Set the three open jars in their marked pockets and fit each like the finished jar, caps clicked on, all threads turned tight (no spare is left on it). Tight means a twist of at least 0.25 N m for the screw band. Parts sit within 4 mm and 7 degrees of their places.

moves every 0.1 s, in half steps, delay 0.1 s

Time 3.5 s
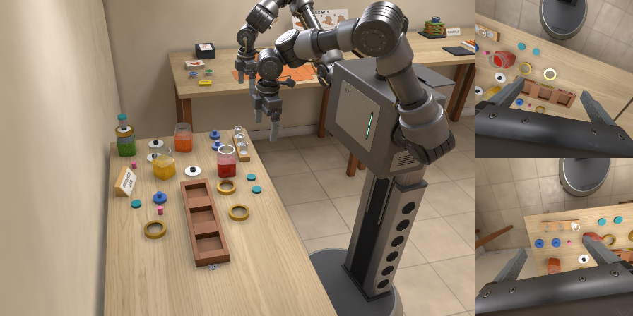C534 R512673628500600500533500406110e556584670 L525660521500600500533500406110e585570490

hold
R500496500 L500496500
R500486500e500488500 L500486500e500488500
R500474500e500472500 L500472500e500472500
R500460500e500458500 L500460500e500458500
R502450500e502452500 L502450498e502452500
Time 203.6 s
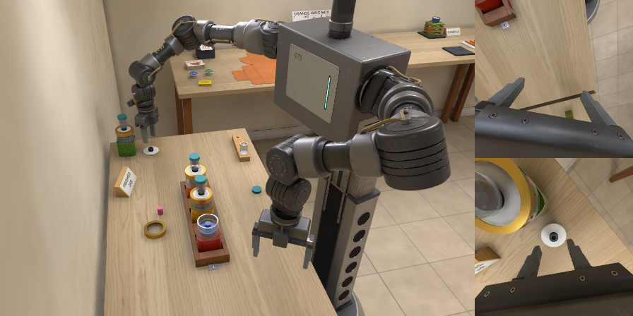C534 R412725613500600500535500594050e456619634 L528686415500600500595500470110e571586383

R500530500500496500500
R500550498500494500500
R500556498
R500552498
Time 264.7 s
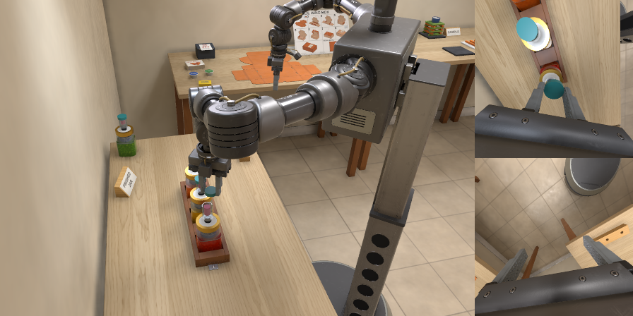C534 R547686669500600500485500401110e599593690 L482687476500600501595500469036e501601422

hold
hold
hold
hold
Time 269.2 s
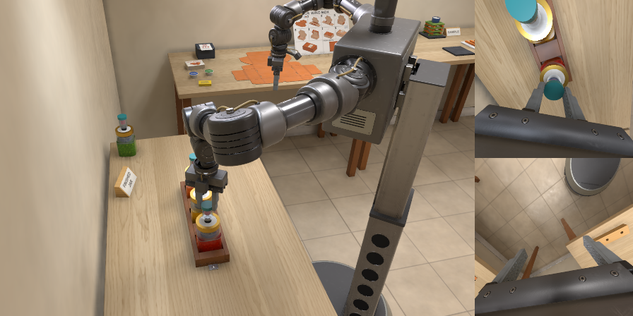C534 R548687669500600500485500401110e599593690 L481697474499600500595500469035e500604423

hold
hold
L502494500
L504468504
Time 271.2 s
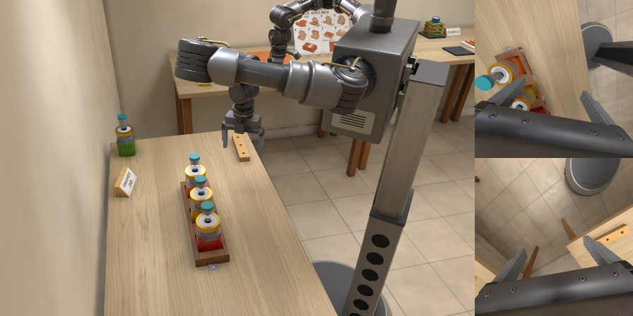C534 R547687669500600500485500401110e599593690 L509686539500600500595500469110e477591497

L506500512
hold
hold
hold
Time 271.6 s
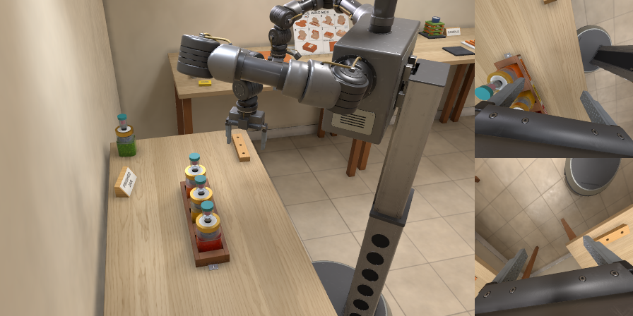C534 R547687669500600500485500401110e599593690 L510687542500600500595500469110e477592499

hold
hold
hold
hold
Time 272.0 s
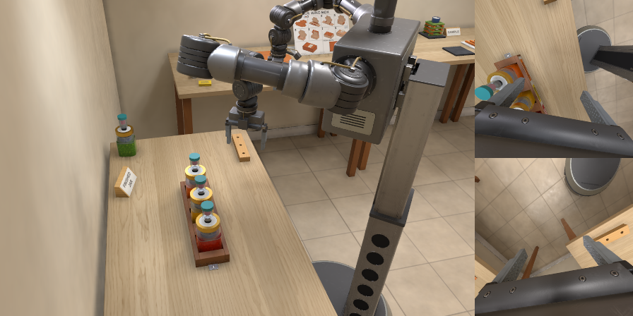C534 R547687669500600500485500401110e599593690 L511686542500600500595500469110e477592499

hold
hold
hold
hold
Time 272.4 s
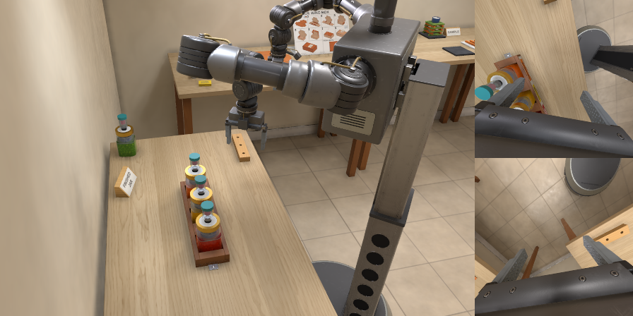C534 R547687669500600500485500401110e599593690 L510687542500600500595500469110e477592499

hold
hold
hold
hold
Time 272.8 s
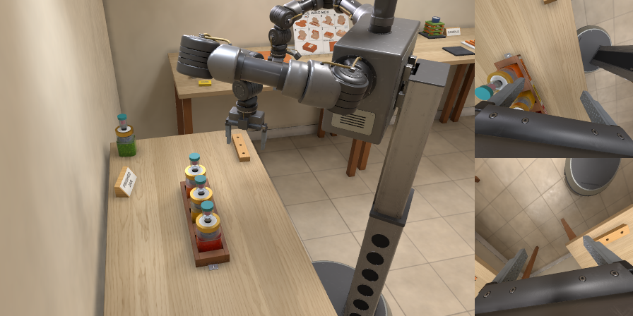C534 R547687669500600500485500401110e599593690 L510686542500600500595500469110e477592499

done
